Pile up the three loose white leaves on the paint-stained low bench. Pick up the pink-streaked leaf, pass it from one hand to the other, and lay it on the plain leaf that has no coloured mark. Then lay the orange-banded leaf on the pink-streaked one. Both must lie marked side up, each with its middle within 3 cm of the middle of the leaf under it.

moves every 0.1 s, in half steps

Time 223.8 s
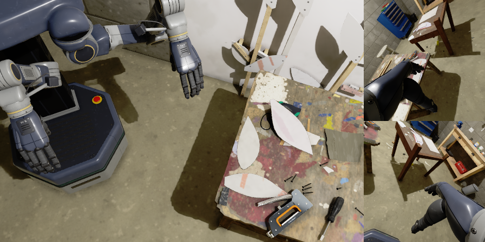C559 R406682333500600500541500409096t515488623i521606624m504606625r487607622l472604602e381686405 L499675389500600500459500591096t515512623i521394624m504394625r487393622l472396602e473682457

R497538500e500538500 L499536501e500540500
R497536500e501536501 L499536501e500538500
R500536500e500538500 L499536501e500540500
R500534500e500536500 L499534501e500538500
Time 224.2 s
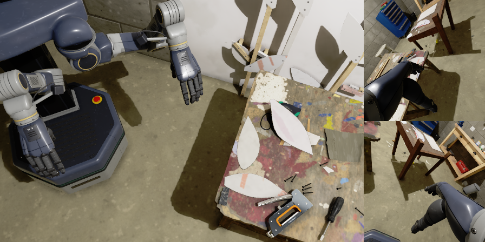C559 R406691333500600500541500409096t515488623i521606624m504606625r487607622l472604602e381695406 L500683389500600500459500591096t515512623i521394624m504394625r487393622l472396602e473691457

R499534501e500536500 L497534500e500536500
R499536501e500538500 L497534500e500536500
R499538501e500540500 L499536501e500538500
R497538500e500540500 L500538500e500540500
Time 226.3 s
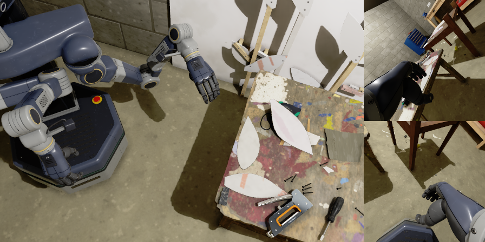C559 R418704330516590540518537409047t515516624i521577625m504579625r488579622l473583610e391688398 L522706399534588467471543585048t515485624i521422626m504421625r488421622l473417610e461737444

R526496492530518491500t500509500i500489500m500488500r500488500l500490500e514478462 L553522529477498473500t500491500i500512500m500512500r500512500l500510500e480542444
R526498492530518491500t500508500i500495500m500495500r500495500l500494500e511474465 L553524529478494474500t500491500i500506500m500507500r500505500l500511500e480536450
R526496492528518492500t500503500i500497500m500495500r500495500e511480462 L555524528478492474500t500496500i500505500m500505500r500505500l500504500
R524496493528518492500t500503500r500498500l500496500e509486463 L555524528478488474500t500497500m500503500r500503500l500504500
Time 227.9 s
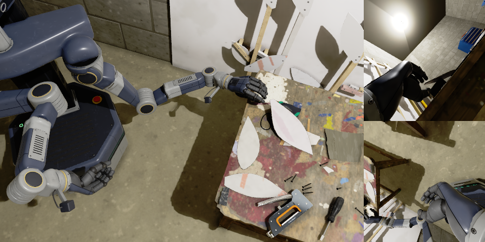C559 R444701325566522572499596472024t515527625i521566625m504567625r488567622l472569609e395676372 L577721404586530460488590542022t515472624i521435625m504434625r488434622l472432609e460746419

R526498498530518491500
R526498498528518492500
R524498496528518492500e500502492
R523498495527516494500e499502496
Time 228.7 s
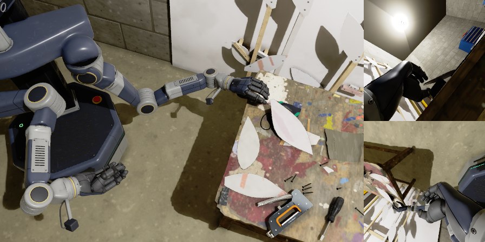C559 R454699324581492559506600505024t515527625i521566625m504567625r488567622l472569609e395674370 L578721403587530460489590542022t515472624i521435625m504434625r488434622l472432609e460745419

hold
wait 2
R496498501 L497496500
hold
L499496501
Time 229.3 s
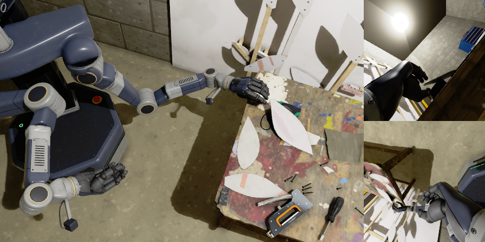C559 R454699324581493559506600504024t515527625i521566625m504567625r488567622l472569609e395674370 L577721404587530460489590542022t515472624i521435625m504434625r488434622l472432609e460745419

R499498501
hold
L497498500
L504498496
L514498489
L523496484
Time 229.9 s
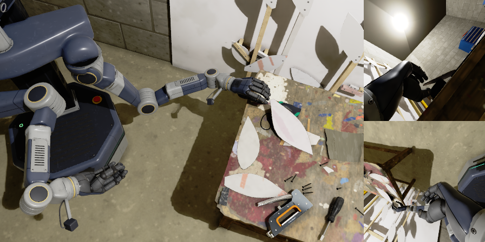C559 R454699324581493559506600504024t515527625i521566625m504567625r488567622l472569609e395674370 L579721402587530460489590542022t515472624i521435625m504434625r488434622l472432609e462745419

L530494479
L530494479
L523496484
L514496489
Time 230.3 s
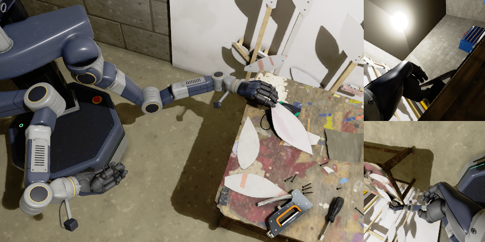C559 R454699324581493559506600504024t515527625i521566625m504567625r488567622l472569609e395674370 L585720398587530460489590542022t515472624i521435625m504434625r488434622l472432609e467740417

hold
hold
Lt500496500i500504500m500503500r500504500l500505500
L499498501t500495500i500505500m500504500r500505500
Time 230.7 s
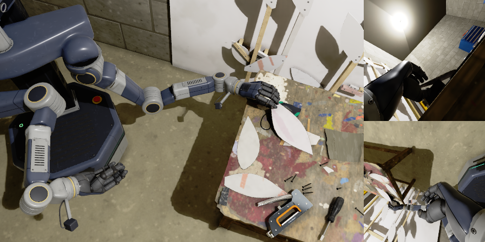C559 R454699324581493559506600504024t515527625i521566625m504567625r488567622l472569609e395674370 L586720397587530460489590542021t515471624i521435625m504435625r488435622l472433609e467740417

Lt500495500i500505500m500504500r500505500l500506500
Lt500496500i500506500m500504500r500505500l500506500
Lt500496500i500505500m500504500r500505500l500506500
Lt500496500i500506500m500504500r500505500l500506500
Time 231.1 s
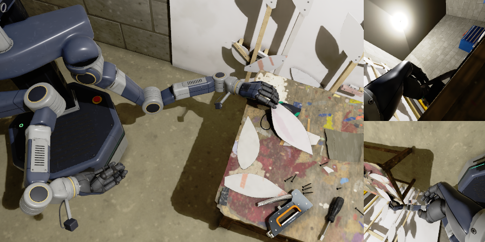C559 R454699324581493559506600504024t515527625i521566625m504567625r488567622l472569609e395674370 L586720398587530460489590542009t515465624i521442626m504440625r488441622l472441609e467740417

Lt500496500i500506500m500504500r500505500l500506500
Lt500496500i500506499m500504500r500505500
Lt500499500i500502499m500505500r500505500
Lt500500499m500505500
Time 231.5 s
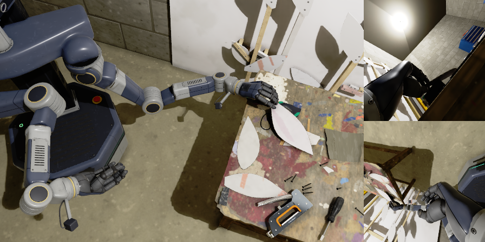C559 R454699324581493559506600504024t515527625i521566625m504567625r488567622l472569609e395674370 L586720398587530460489590542002t515463625i521446626m504445625r488448622l472447610e467740417

Lt500497499i500503499m500499500r500504500l501503500
Lt501487496i499508498m500501499
Lt503476491i499513495m500503497
Lt504471487i498517492m500506496r501505498
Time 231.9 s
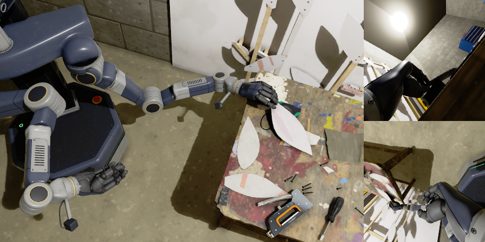C559 R454699324581493559506600504024t515527625i521566625m504567625r488567622l472569609e395674370 L586720398587530460489590542000t515461624i521446626m504447625r487450622l473450610e467740417

Lt503473488i498518492r501506497
Lm501505498
Li501520491r500502499
Li495519492
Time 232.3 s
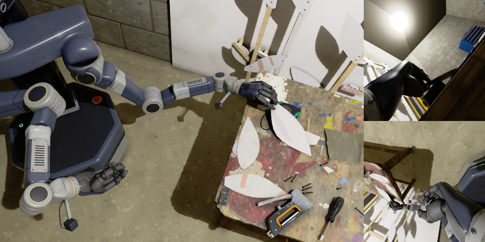C559 R454699324581493559506600504024t515527625i521566625m504567625r488567622l472569609e395674370 L586720398587529460489590542000t517460624i524447626m505447624r488455620l473450610e467740417

Lt500474488m500506497r500499501
hold
hold
L497480503490506496500
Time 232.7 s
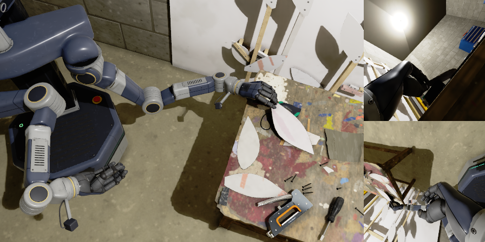C559 R454699324581493559506600504024t515527625i521566625m504567625r488567622l472569609e395674370 L586720397586529459489591541000t516459624i520446626m504447624r488454621l473450610e467740417

L496462504480514491500i499521490r500499500
L490452504476518487500
L479450501475518485500
L449458490476518487500t501476488i499519491r500502499
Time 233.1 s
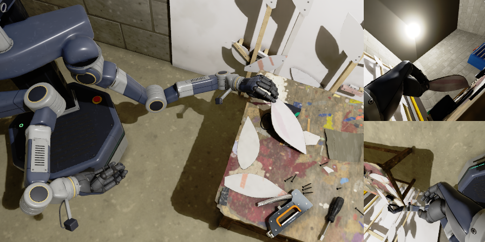C559 R454699324581493559506600504024t515527625i521566625m504567625r488567622l472569609e395674370 L582709397582512444503597524000t516459624i520447626m504446625r487452622l473450610e471736417

L423468480479516490500e458538485
L409474477480514491500e442548483
L403474474480516488500e440546480
L402476472482520490500
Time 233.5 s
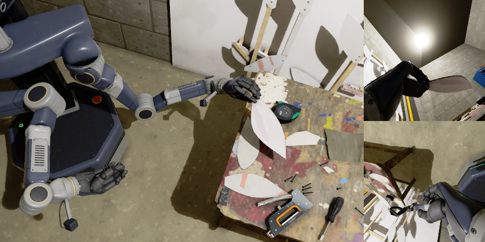C559 R454699324581493559506600504024t515527625i521566625m504567625r488567622l472569609e395674370 L562703392575497434512599509000t516458623i522447626m504446625r487453621l473450610e459746413

L403478471483524491500t500477489m501508496
L410482475486528494500
L421488478490534496500
L434492480492536497500
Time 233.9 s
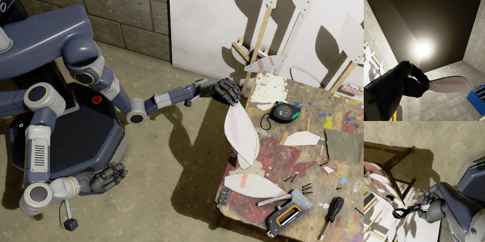C559 R454699324581493559506600504024t515527625i521566625m504567625r488567622l472569609e395674370 L543700386558488420516599497000t515458623i522447626m505446625r487453621l473450610e450752411

L442494483496536498500
L448496483499538499500
L452498485499538499500
L455498485500536500500
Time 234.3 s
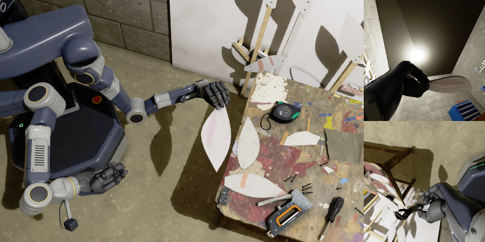C559 R454699324581493559506600504024t515527625i521566625m504567625r488567622l472569609e395674370 L531700382533486407515598491000t515458623i522447626m505446625r487453621l473450610e449752412

L455498485500536500500e507496510
L455498485500536500500
L458498485500536500500
L457498484500536500500
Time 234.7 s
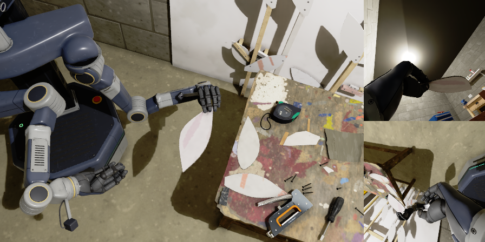C559 R454699324581493559506600504024t515527625i521566625m504567625r488567622l472569609e395674370 L521700378510486401512599488000t515458623i522447626m505446625r487453621l473450610e451751413

L455498482499536499500
L455498482499536499500
L457498484500536500500
L461496485500532500500t500478490m500509496r501502499
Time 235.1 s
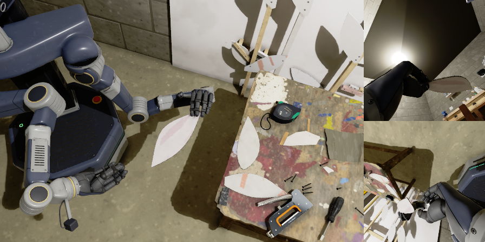C559 R454699324581493559506600504024t515527625i521566625m504567625r488567622l472569609e395674370 L511700374483486402508598484000t515458623i522447626m505446625r487453621l473450610e452750412

L468496487500526500500
L480498491500516500500
hold
hold
hold
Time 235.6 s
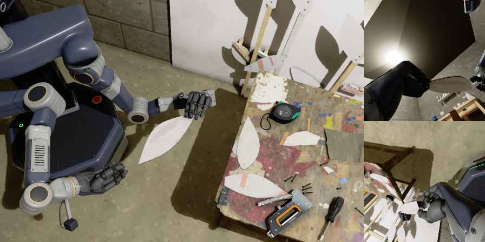C559 R454699324581493559506600504024t515527625i521566625m504567625r488567622l472569609e395674370 L506700373471486405506598483000t515459623i522447626m505446625r487453621l473450610e453750411

R514510509499500493500
R529524519499498484500 L499498501
R540530525498498480500
R545526526498498480500
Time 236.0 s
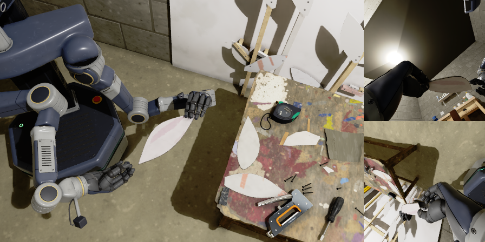C559 R460703327579486560515599504024t515527625i521566625m504567625r488567622l472569609e396677372 L506700373471486405506598483000t515459623i522447626m505446625r487453621l473450610e453750411

R543512531
R540500533500500497500
R535494530
R528494523
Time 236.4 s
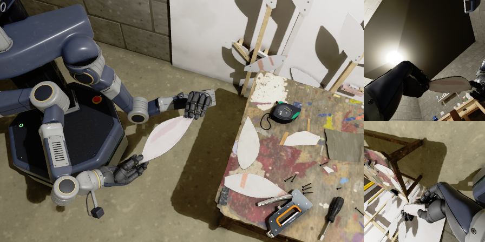C559 R469705334577482561520598504024t515527625i521566625m504567625r488567622l472569609e396679376 L506700373471486405506598483000t515459623i522447626m505446625r487453621l473450610e453750411

R514496512
R504498504
hold
Rt500505500i500496500m500496500r500495500l500496500 Lt499478490m500509495r501503498
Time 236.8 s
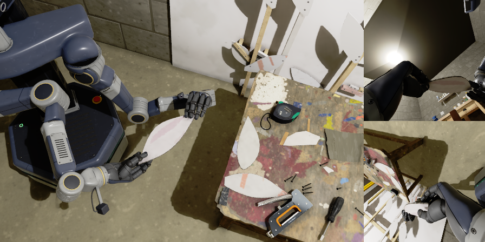C559 R471704336578482560520598503024t515527625i521566625m504567625r488567622l472569609e395679376 L506700373471486405506598483000t515459623i522447626m505446625r487453621l473450610e453750411

Rt500506500m500495500l500495500
Rt500506500i500495500m500495500r500494500l500495500
Rt500505500i500495500m500495500r500494500l500494500
Rt500505500i500495500m500495500r500495500l500494500
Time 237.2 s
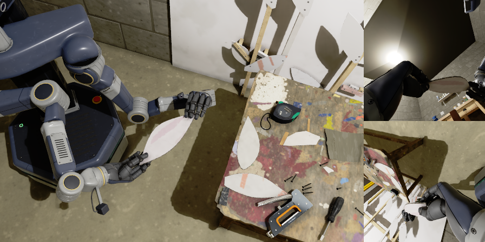C559 R471704336578482560520598503012t515534625i521560625m504561626r488560622l472563609e396679376 L506700373471486405506598483000t515459623i522447626m505446624r488453621l473450610e453750411

Rt500505500i500495500m500494500r500494500l500494500
Rt500505500i500495500m500494500r500494500l500494500
Rt500505500i500495500m500494500r500494500l500494500 Li498519491r500501500
Rt500505500i500495500m500495500
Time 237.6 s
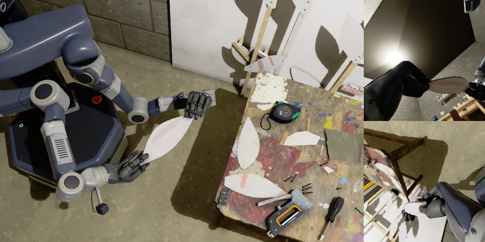C559 R471704336578482560520598503001t515538625i521555626m504554626r487553622l472555610e396679376 L506700373471486405506598483000t515459623i521447626m505446624r488453621l473450610e453750411

Rt501507498i500497499m500498499r500496500l501496500
Rt502518492i499493496m500496497 Li500520490r501503499
Rt503527486i499488493m501494495 Lt498486495i500516493m499507496r501502499
Rt503527486i499486493m501492495 Lt498487495
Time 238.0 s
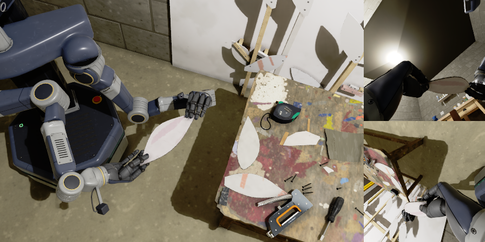C559 R471704336578482560520598503000t515541624i521554625m504554626r487550622l473551610e396679376 L506700373471486405506598484000t515459624i519447626m505446624r488453621l473450610e453750411

Rt503526488i499485494m501491496r501495498l500499500 Lt499490496i501513495m500505497r500501499
R497498500t503525489m500491496 Lt500496498i502505498m501502499r500501500
Lt500500499i501499500m501499500r500499500l500499500
Rt502525488r501496498 Lt500501500i500497500m501497500r500497500l500497500
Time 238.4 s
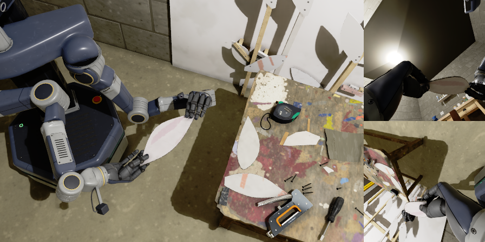C559 R471704336578482560520598503000t516541624i521554625m504553625r488548622l473550610e395679376 L506700373471486405506598483000t515461624i519446626m504446624r488453621l473450609e453750411

Lt499502500i500497500m501496500r500495500l500496500
Lt499504500i500496500m501496500r500495500l500495500
Lt500511501i501487500m500490501r500483501l500484500
Li501490500m499492501r500486500l500486500
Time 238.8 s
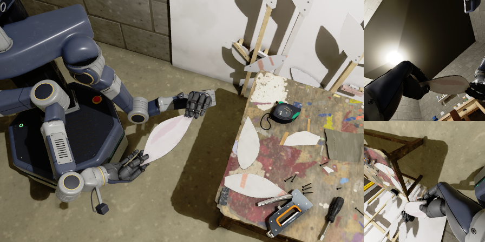C559 R471704336578482560520598503000t516542624i521554625m504553625r488548622l473550610e395679376 L506700373471486405506598483011t515465624i519440626m505440625r488445621l473442610e453750411

Li502494499r500488500l500490500
Ri498484493 Lt500503500l500496500
Li501500500
hold
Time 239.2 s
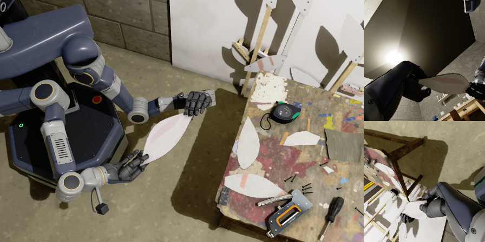C559 R471704336578482560520598503000t515542624i518555625m504553625r488547621l473550610e396679376 L506700373471486405506598483024t515472624i521434625m504434625r488433621l473431610e453750411

Ri502483493r500499499 L498500504
L505502523
L513504543501500499500
L524504549508498500500
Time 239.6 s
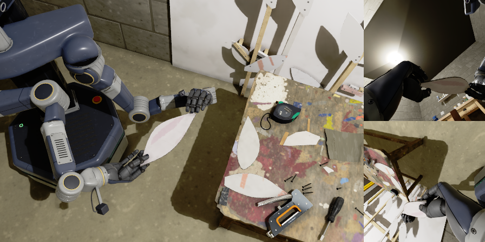C559 R471704336578482560520598503000t517541624i523554625m504553625r488547621l473550610e396679376 L507700376471486405506598483024t515472624i521433626m504434625r488433621l473431610e454749412

Rt500525488i496486494 L533502543515496505500
L536498521524492508500e526484530
L537494498531490509500
Ri499484492 L537490487534490509500
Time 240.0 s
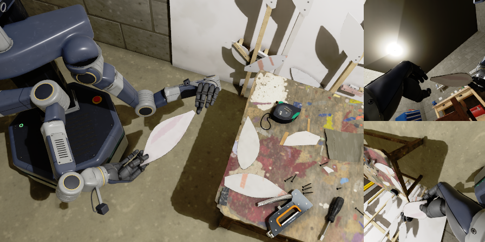C559 R471704336578482560520598503000t515542624i520554626m504554625r488545620l473550610e395679376 L516701382476502403501600501024t515472624i521433626m504434625r488433621l473431610e460746418

L539490482534490509500
L539492482534488509500
L537492484534488509500
L536492482534488509500
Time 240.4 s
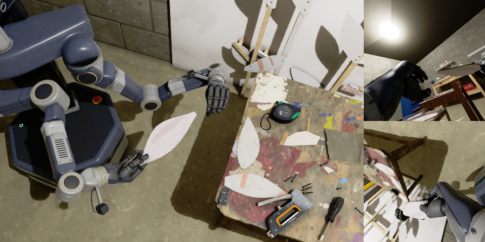C559 R471704336578482560520598503000t515542624i517554625m504554625r488545620l473550610e395679376 L525701378482526405493596527024t515473624i521433626m504434625r488433621l473431610e466741422

L534492481534488509500
L534492481532488508500
L533494479531488509500
L530496479531488509500
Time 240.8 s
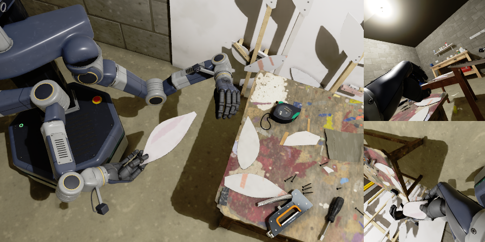C559 R471704336578482560520598503000t515542624i517554625m504554625r488545620l473550610e395679376 L533701374487548413483585549024t515473624i521433626m504434625r488433621l473431610e471734425

Ri503483493 L530498479532486508500e521472516
L526498478532486508500e518472516
L525500476531486509500
L523504475531484509500
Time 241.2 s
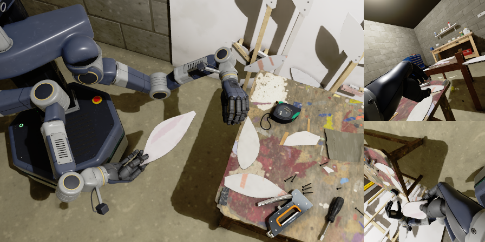C559 R471704336578482560520598503000t515542624i519554625m504554625r488545620l473550610e395679376 L540702369492567426471569566024t515472624i521433626m504434625r488433621l473431610e476728427

L520506475531484509500
Rt501524489 L518506475531484509500
L516506473531484509500
L515508472530482508500
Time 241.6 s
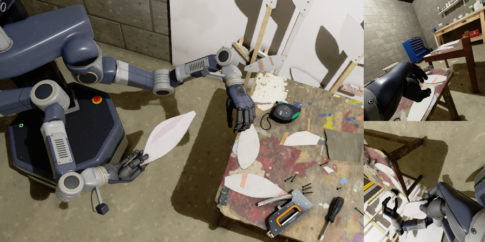C559 R471704336578482560520598503000t515542624i519554625m504554625r488545620l473550610e396679376 L545704364494582444458549577024t515473624i521433626m504434625r488433621l473431610e480722427

L515510472530482508500
L515510472530482508500
L515512472530482508500
L513512471530484508500
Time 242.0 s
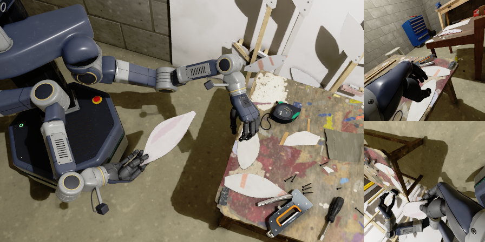C559 R471704336578482560520598503000t515542624i519554625m504554625r488545620l473550610e395679376 L548707359494592461446530579024t515473624i521433626m504434625r488433621l473431610e484715424

L515512472532484508500
L515512472532482508500
L515512472530482508500e519452471
L515512472530482508500
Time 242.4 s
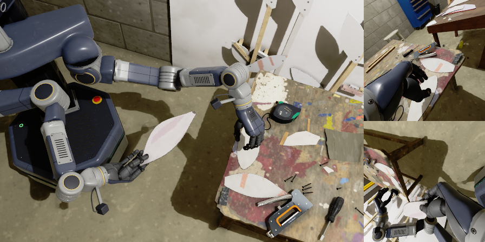C559 R471704336578482560520598503000t515542624i519554625m504554625r488545620l473550610e395679376 L552711353491599486434505575024t515473624i521433626m504434625r488433621l473431610e489705418

Rt500524489m501491495 L515512472530482508500
L515520472530484508500
L518528475528484506500
L515534483522488506500
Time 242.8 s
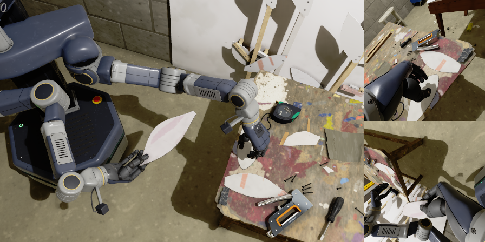C559 R471704336578482560520598503000t515542624i519554625m504553625r488545620l473550610e395679377 L556717348485599507425484564024t515472624i521433626m504434625r488433621l473431610e491694406

L510534493515492505500
L504520499
L500504500501500499500
hold
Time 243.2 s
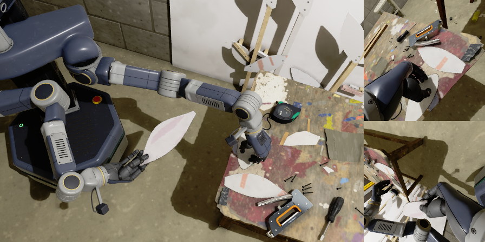C559 R471704336578482560520598503000t515542624i519554625m504553625r488545620l473550610e395679377 L557722347482597514423478560024t515473624i521433626m504434625r488433621l473431610e490692402

hold
R518510507500504500500 L499510499501500501500
R541522514500508500500 L499522499503500503500
R562532518500514503500 L499526499503500503500
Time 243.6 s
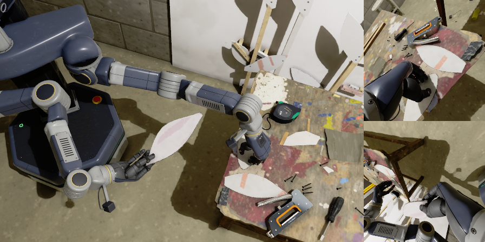C559 R478708337580483557520598502000t515542624i519554625m504553625r488545620l473550610e395681377 L557725347481597515423476559024t515472624i521433626m504434625r488433621l473431610e490693401

R579540522498518504500 L496520498503500503500
R587544527498522504500e501520510 L483510497
R588542532500526506500 L470504492
R580536540500532506500t499523489i501484493 L463504491
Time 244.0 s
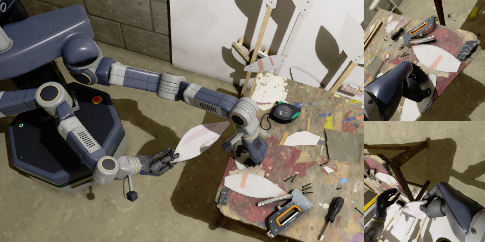C559 R498718343589486543516599499000t515542624i519554625m504553625r488545620l473550610e395685380 L553727345480597516424475559023t515472624i521436625m504434625r488433621l473431610e490696401

R570528544500536506500 L459504492
R558518547498538507500 L458504491i500497501
R550512546498538507500i498488495 L459504489m500499500
R547510546500538506500 L462504492i501496501e498514510
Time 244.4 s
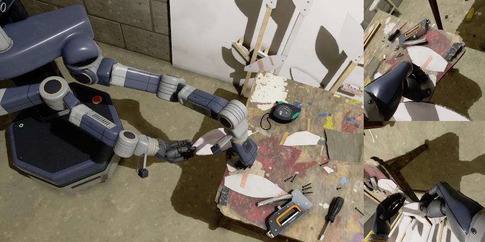C559 R511722352598491517510599494000t514541624i522553625m504554626r488546620l473550610e394689388 L545727343481597515423475559023t515473624i521435625m504434625r488433621l473431610e489701404

R543510545500536506500e497510511 L468504492
R536514535498530507500e499514490 L479504495
R528524520500522508500t500523489i499487494 Li500496501
R514528506501512507500
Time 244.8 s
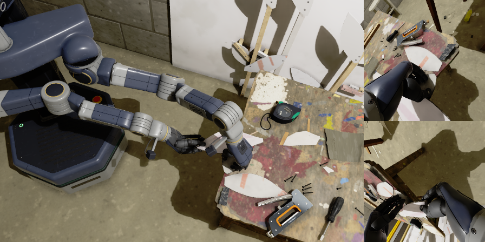C559 R519727357600497497503600492000t514542624i521554625m504554626r488546620l473550610e394693386 L542727342480597515423475559024t515473624i521435625m504433625r488433621l473431610e489702405

R501524499501504504500
R497514497500500503500 Li500495501
R497504500
Li501495501
Li501495501
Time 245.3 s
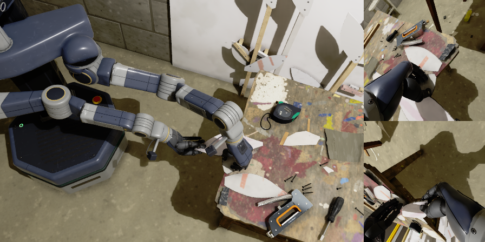C559 R519730357600499496501600492000t514542624i521554625m504554626r488546620l473550610e394695383 L542727342480597515424475559024t515473624i521435625m504433625r488433621l473431610e489702405

L497504503499500501500
R500498500506500500500 L498502504491500508500i500495501
R500500500510500499500 L498502504484500515500i500495501
R501500499511500497500t501523490 L496500504483500514500i500495501
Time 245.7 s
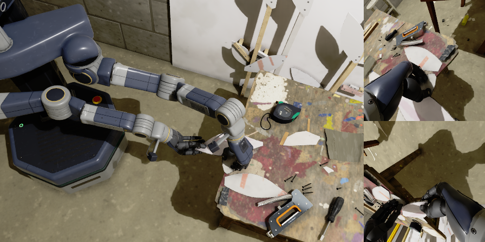C559 R519730357600499497501600496000t514542624i521554625m504554626r488546620l473550610e394694382 L542726342475596509425475561024t515473624i521433625m504434625r488433621l473431610e489703406

R503500500511500497500 L491500505486500511500
R503502500510500499500 L487502504491500508500
R500504500 L486502503i500499500
R499504499501498499500 Lm499499501
